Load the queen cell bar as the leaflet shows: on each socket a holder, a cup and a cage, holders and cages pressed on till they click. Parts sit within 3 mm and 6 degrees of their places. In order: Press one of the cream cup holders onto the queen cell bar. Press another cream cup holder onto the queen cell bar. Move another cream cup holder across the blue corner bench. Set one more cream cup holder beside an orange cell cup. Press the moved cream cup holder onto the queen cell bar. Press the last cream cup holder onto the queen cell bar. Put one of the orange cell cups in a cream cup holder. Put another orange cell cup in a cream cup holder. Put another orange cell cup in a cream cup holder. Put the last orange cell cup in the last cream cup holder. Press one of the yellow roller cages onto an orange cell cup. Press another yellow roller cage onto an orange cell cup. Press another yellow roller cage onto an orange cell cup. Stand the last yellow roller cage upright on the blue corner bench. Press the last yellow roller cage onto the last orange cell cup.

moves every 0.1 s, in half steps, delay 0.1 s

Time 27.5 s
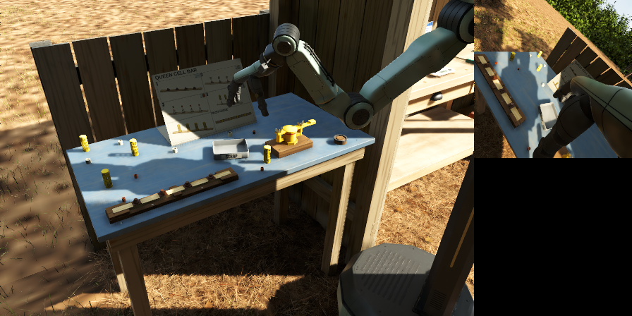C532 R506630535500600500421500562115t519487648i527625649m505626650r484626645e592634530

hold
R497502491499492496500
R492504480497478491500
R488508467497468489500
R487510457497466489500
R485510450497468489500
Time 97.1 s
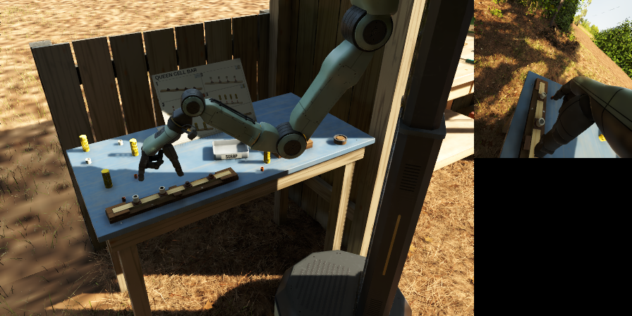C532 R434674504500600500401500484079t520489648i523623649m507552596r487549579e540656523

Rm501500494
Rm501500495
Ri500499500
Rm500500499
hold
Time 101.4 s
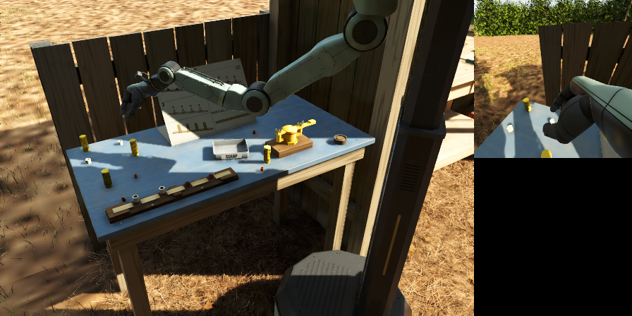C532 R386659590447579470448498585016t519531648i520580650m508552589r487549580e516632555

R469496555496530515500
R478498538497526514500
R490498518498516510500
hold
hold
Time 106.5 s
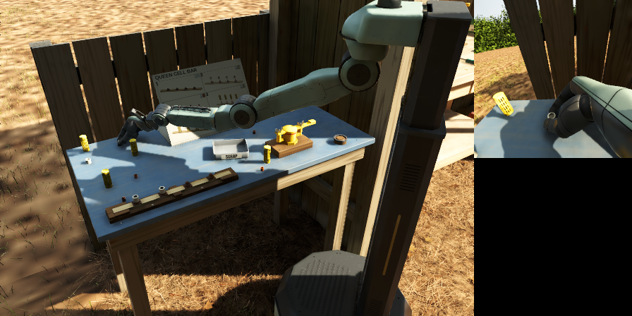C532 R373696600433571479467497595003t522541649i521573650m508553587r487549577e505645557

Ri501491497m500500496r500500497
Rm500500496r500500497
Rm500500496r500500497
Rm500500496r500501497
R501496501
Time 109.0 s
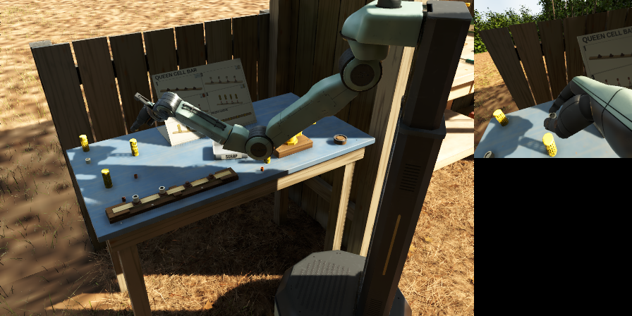C532 R400672581430571507508497600002t522542648i521573650m509554576r487551568e519670537

R564556452501528499500
R557568456499526499500
R550568460499526499500
R537556469501524499500
R523542481501520499500
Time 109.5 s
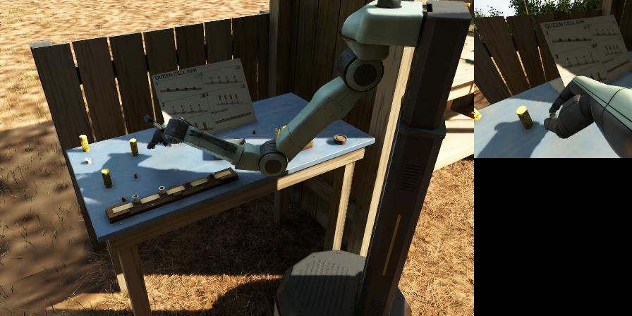C532 R415687571434572523530497595002t522542648i521573650m509554576r487552568e527678529

R511524492499514499500
R503510497t501507498i501493498r500500499
Rt500504499i500496499
R500500500t500503499i500497499m500500502r500499501
Rm500500503r500499503
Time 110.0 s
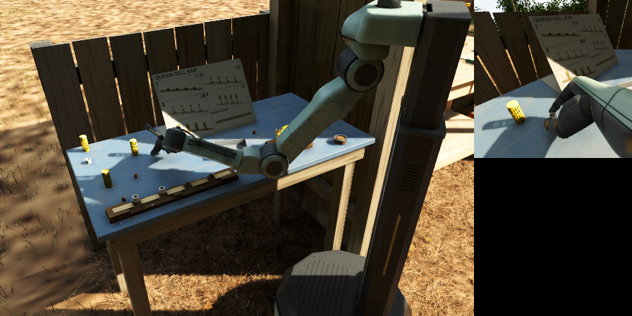C532 R417691570436572528538497593003t522541648i521573650m509554576r487551567e527678527

Rm500500504
R500502500r500499502
R500512500
R500522500
R500522500
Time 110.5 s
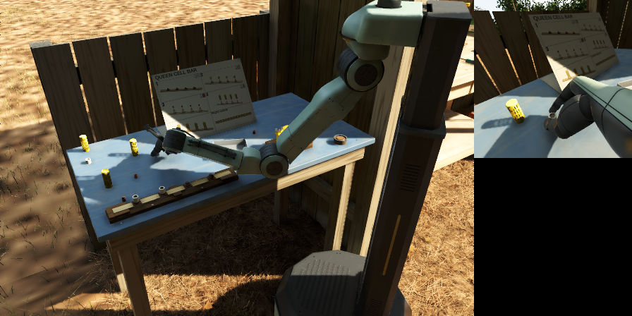C532 R417693570436572528538497593003t522541648i521573650m509553580r487550571e527678527

R501516499
R501508499
R500504500
hold
hold
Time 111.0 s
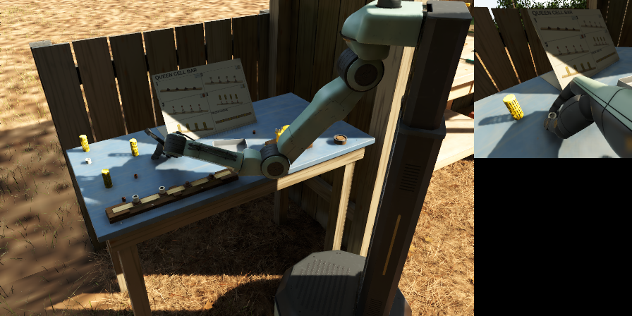C532 R417696570436572528537497593003t522541648i521573650m509553580r487550571e528679527

Rt500503500i500497500r500500501
Rt500501500i500499500r500500501
Rt500499500i500501500r500500499
Rr500500499
Rt500499500i500501500
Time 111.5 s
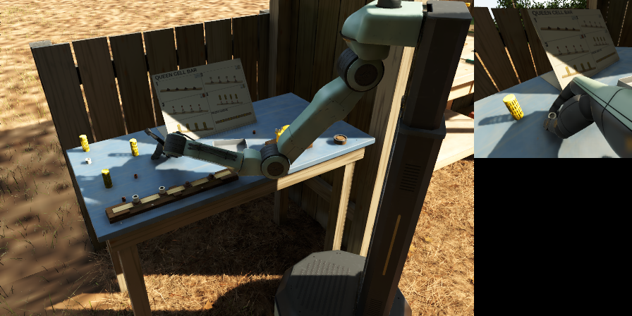C532 R417696570436572528537497593005t522540648i521574650m509554580r487550571e528679527

Rt500499500i500501500
Rt500496500i499504500
Rt499491500i499506500m500500502r500499503
Rt498490500m500499506r500499506
Rt497491500m499499506r500499507
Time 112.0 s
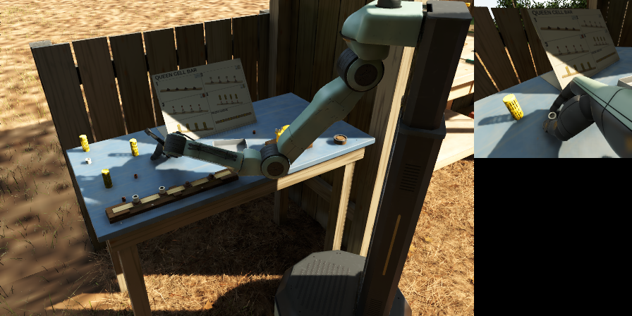C532 R417696570436572528537497593012t522535648i520579650m509553581r487549572e528679527

Rt496493500m499499506r500500506
Rm499500503
Rt496496501m500500503r500500502
R500502500
Rt496498501
R500504500501500499500
Rt496499500
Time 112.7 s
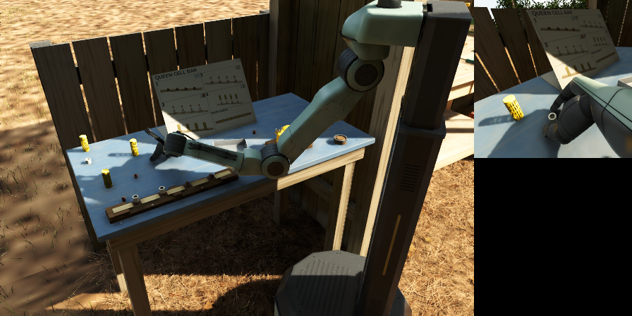C532 R417696570436572528538497593019t520529649i520581650m508552589r487548580e528679527

hold
R500502500t496500500
R500492500
R500476500t496500500
R500454500t499501500
R500446500t502502500
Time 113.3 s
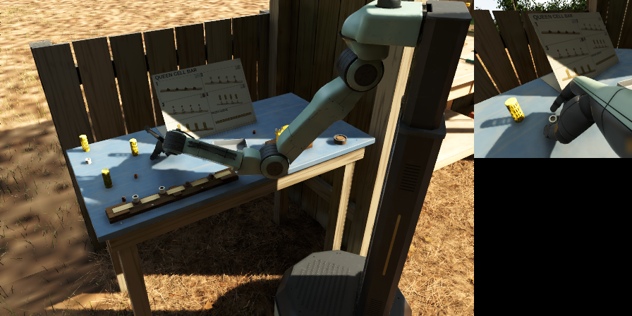C532 R417692570437572528537497593019t516529649i520581650m508552589r487548580e528678527

R500466500t503502500
R500490500
hold
hold
R500492500
R497484500
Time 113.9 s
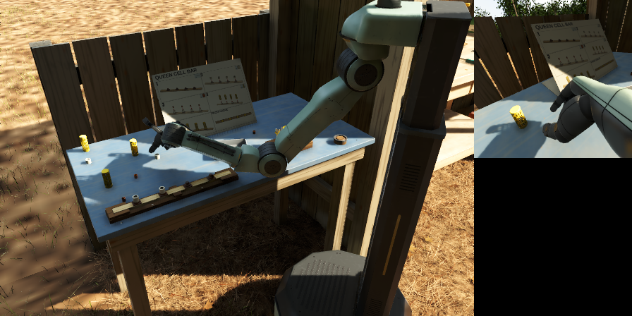C532 R417686570437572528538497593017t519531649i520581650m508552589r487548580e526677527

R493478496
R490476493
R487474493499496499500
R483474494497490494500
R482476495496482487500
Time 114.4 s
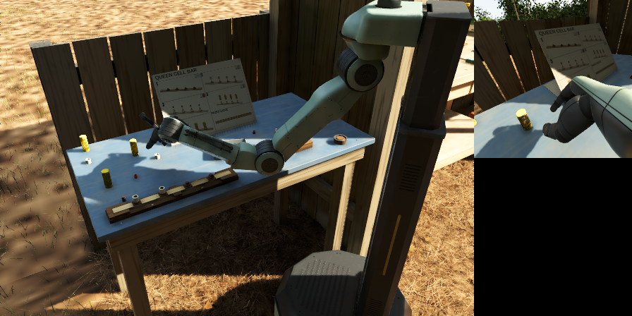C532 R414680568437573526535497594017t519531649i520581650m508552589r487548580e522673526

R480476494495474483500
R479478493496470482500
R479478493497468480500
R478478491497468480500
R478480491499470482500
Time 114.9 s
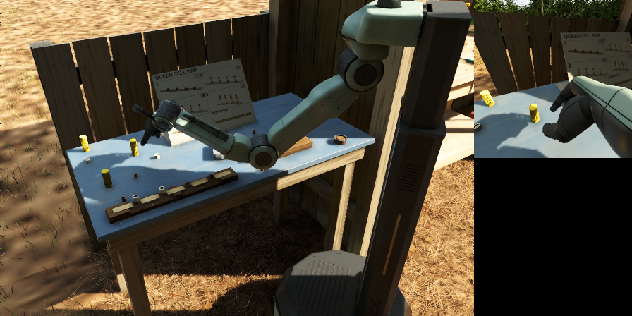C532 R409675566445583510512496599017t519531649i520581650m508552589r487548580e518669529

R476480493500470480500
R475482491500470480500
R476482490502470482500
R476482490503470480500
R475482488505470482500
